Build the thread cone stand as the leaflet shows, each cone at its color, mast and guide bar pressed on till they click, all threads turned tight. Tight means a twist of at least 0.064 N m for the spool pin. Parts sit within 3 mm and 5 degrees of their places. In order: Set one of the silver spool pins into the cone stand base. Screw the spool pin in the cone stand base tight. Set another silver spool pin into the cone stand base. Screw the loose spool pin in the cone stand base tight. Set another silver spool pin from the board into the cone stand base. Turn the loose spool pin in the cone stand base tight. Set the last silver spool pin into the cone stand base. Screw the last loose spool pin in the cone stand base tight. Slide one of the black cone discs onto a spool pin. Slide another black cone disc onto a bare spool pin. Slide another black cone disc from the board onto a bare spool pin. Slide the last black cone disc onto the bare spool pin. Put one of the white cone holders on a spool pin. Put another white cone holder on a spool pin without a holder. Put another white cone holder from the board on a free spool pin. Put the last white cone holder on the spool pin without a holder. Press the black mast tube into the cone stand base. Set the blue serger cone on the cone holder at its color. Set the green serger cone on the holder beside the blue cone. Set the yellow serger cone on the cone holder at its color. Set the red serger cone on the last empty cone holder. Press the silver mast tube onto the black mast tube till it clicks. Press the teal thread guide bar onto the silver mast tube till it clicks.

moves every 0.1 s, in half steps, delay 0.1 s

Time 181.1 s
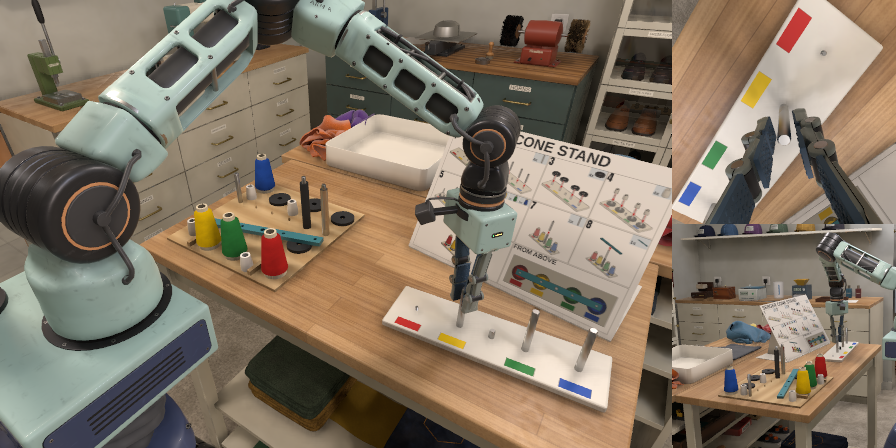C533 R549629389500600500468500595022e475518415

R500450500500450500500
R498422501500424500500
R494408505500406500508
R474408525500398500500
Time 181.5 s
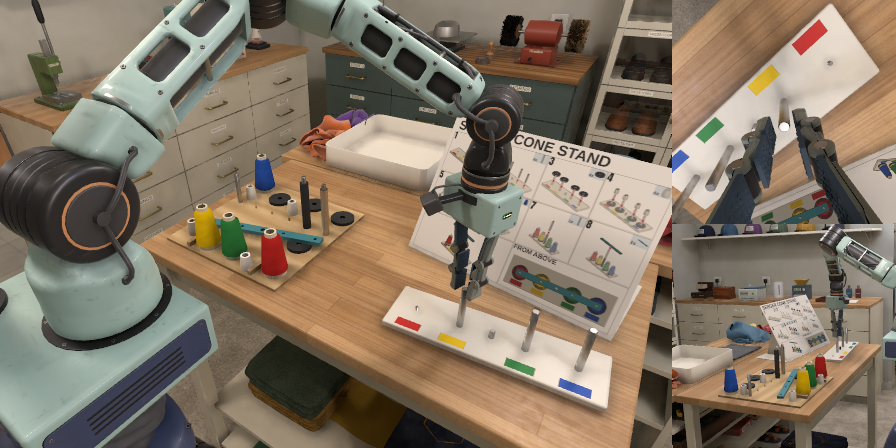C533 R549622389500600500446500584022e473511412

R450424547498396501500
R431450567498396501500e426442484
R418472577498396501500
R414488581498398501500
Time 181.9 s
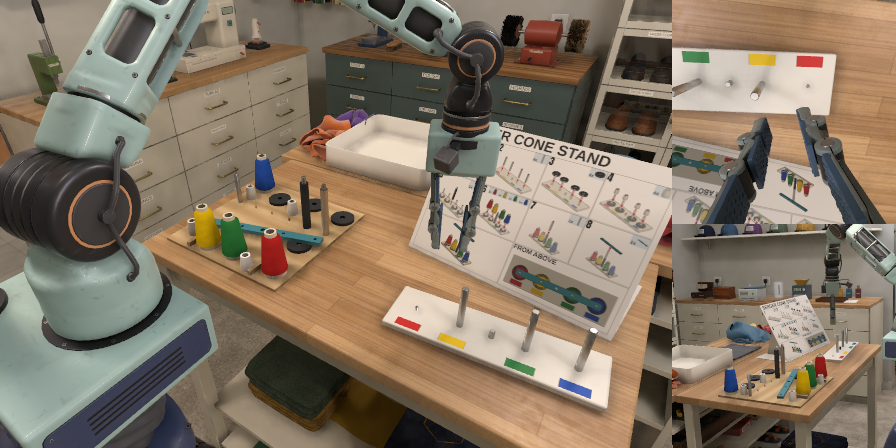C533 R542604397501600500403501522030e460496405

R413496584500398500500
R413504584501396502500
R413506584500398503500
R413506584498398501500
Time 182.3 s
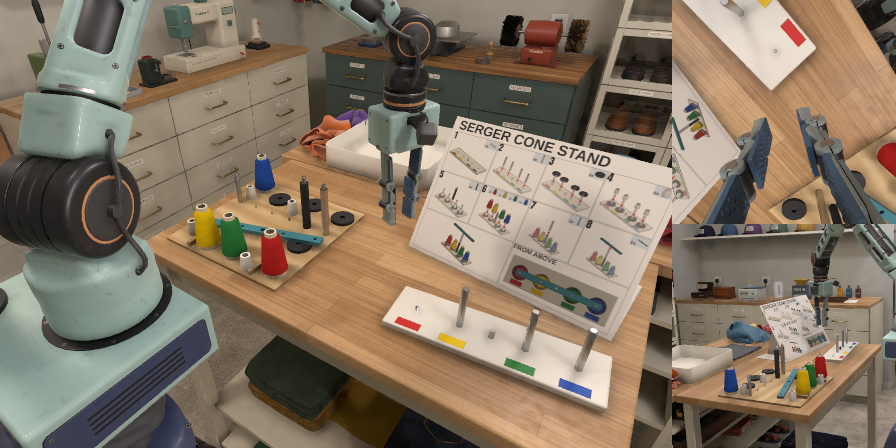C533 R521601417501600500420501440030e447487401

R413506584500398500500
R412506585501396502500
R413506584501396502500
R413506584501396502500e478500505
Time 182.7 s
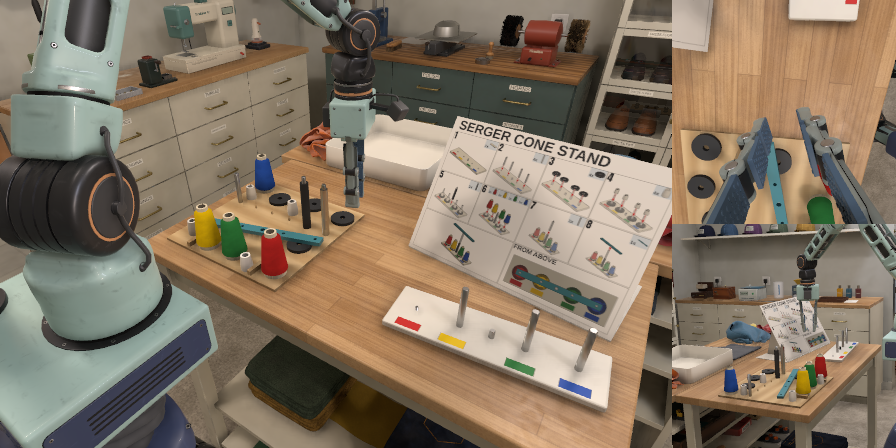C533 R503603436501600500485500401030e440483398

R412504585501400502500
R413506584500418500500
R415506583500438500500
R413506584501466502500
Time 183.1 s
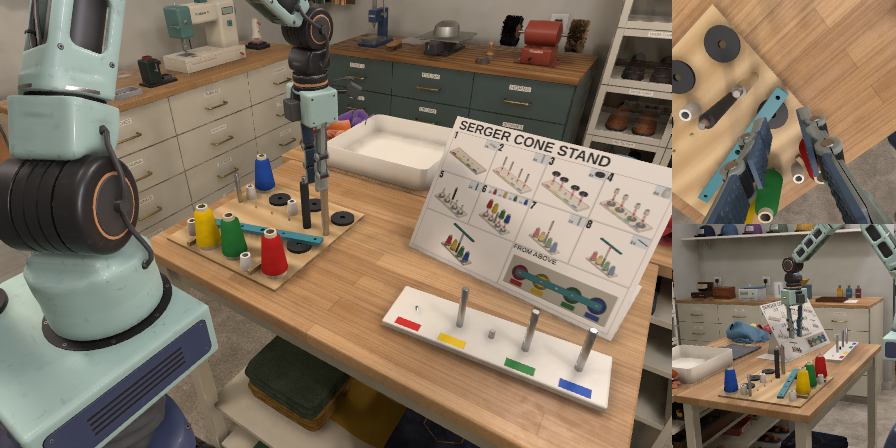C533 R484604454501600500554499416030e435484400

R412506585501488502500
R412506582
R412506585
R413506584
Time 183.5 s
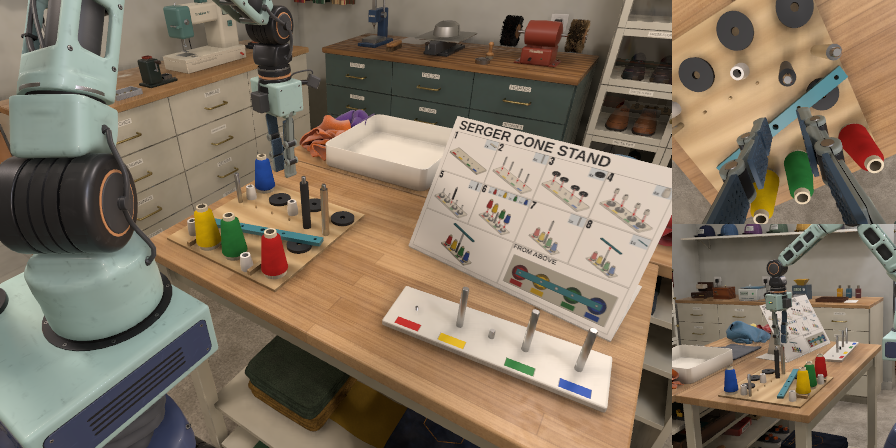C533 R468605470501600500567499426030e429489407

R415506583
R413508584e461544544
R413512584
R420522576
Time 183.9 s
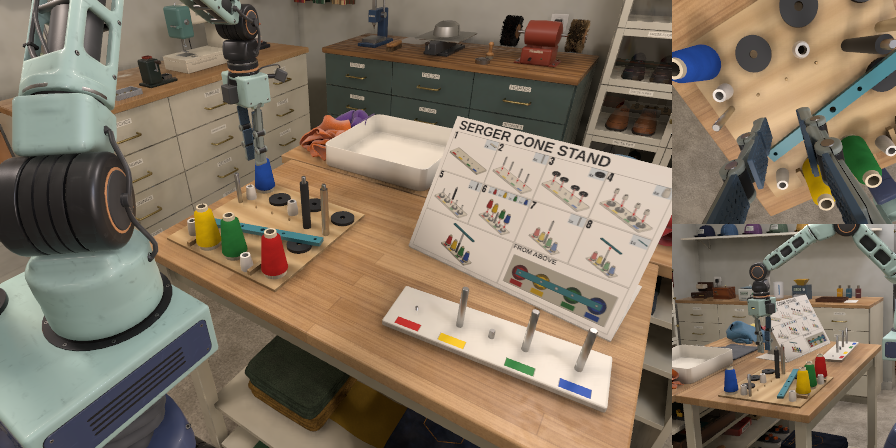C533 R447607491501600500567499426030e421497417

R434532565
R455538543
R479538522
R495522507
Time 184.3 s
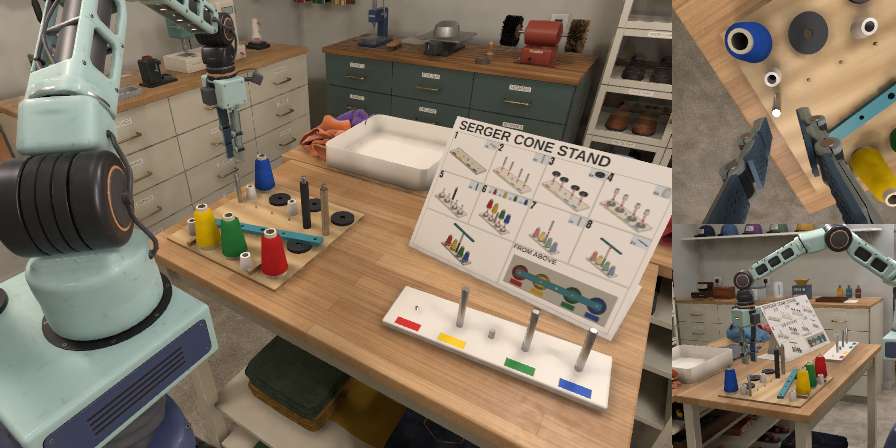C533 R432613505501600499567499426030e416509426

hold
hold
hold
R500516500
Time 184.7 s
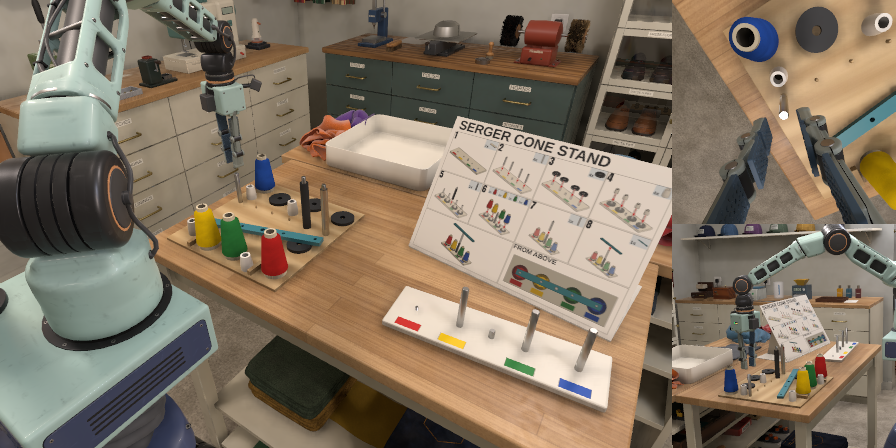C533 R431616506501600500567500426030e416510427

R500534500
R501548502
R501552502
R500550500
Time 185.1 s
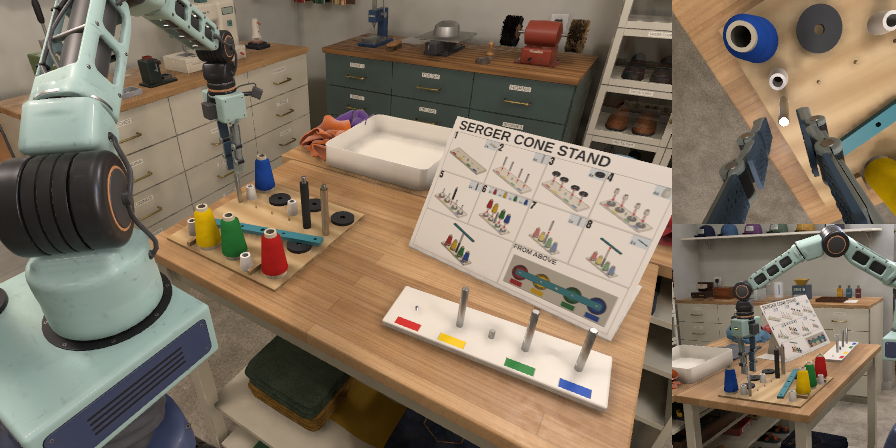C533 R431622506501600500567500426030e416513428

R500538500500500500470
R500522500
R500508500
R499502498
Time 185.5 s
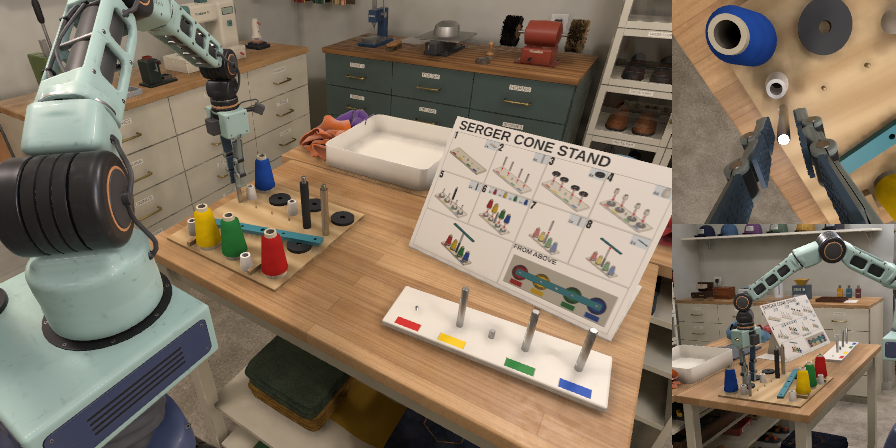C533 R432630506501600500567500426019e416517431

hold
hold
R500476500
R502450496
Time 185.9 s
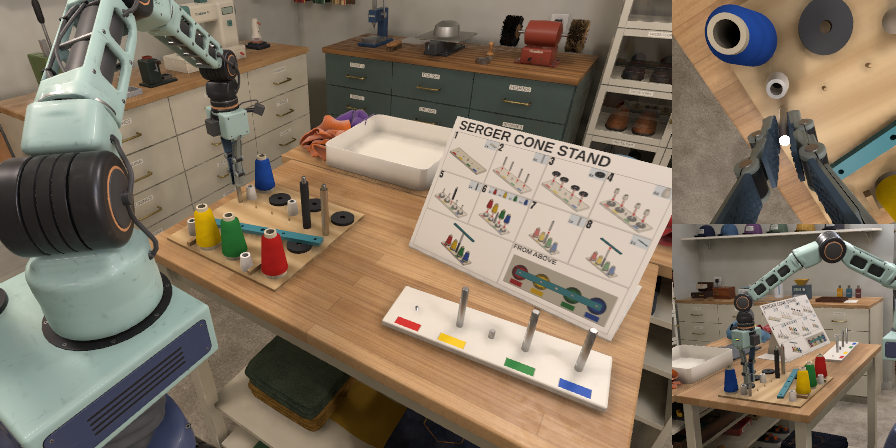C533 R431631506501600500567500426011e416517431

R519430480
R542428457
R568444434
R582466417e528438452
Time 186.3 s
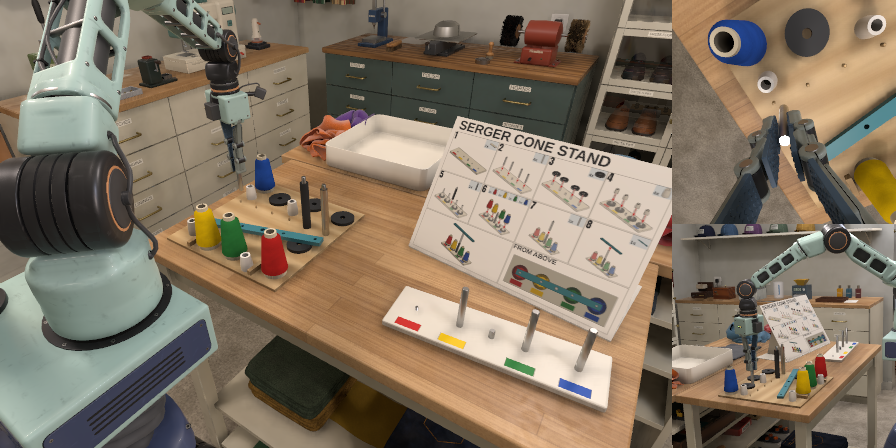C533 R435618501501600501567500426011e417507425

R589486409e531448455
R589494409e535456460
R591500408
R591500408
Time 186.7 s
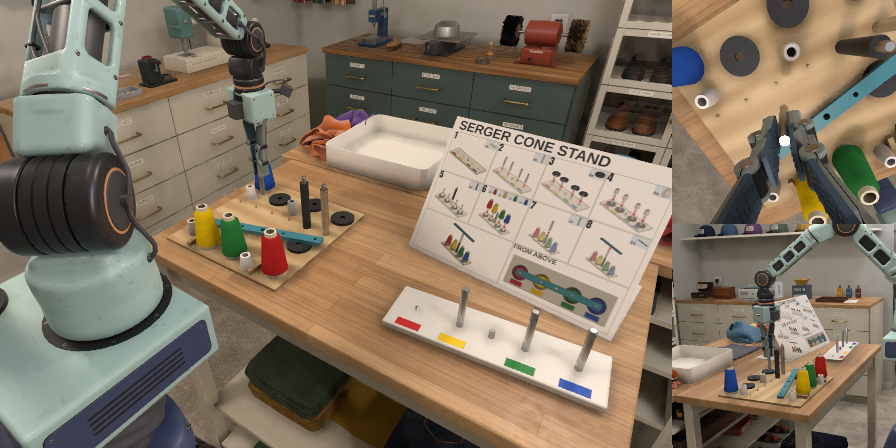C533 R454613482500600501567500426011e425495414

R591500408
R589500409
R589502409
R591502408499496498500
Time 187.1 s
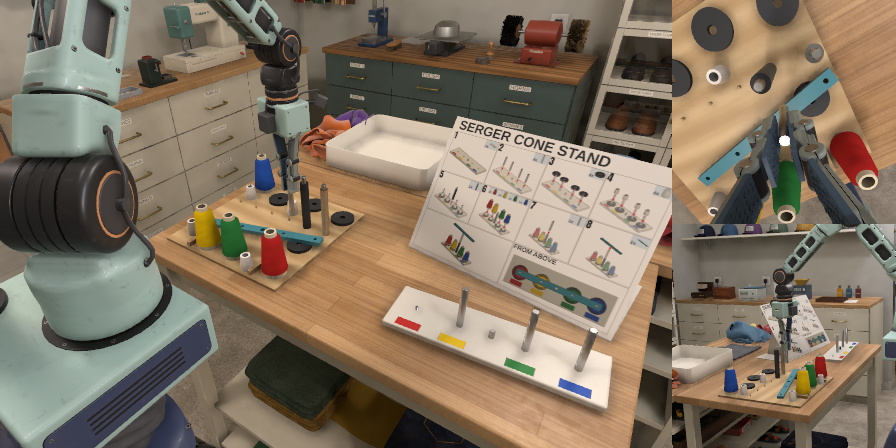C533 R471613465500600501567500426011e434488406

R591500408499478498500
R592500407500454500500
R592500407498428501500
R589502409499408498500
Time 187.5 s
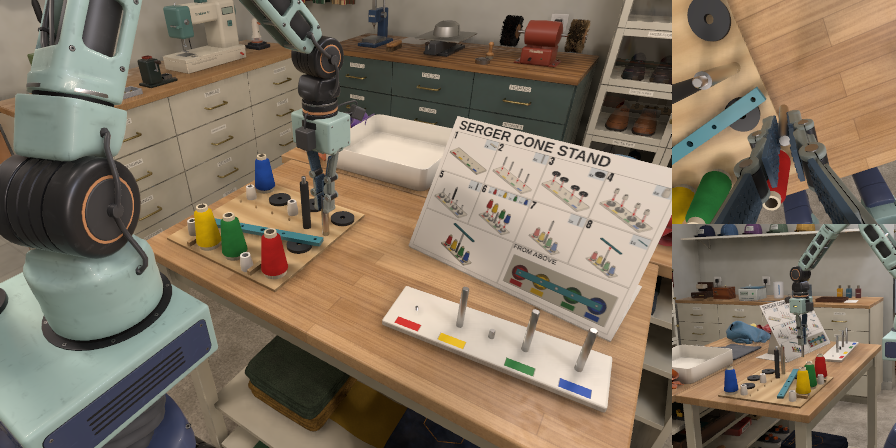C533 R490614444501600501575500434011e445484397

R588502408499400498500e555496459
R589500407499398498500
R592502407499396498500
R587508411500398500500
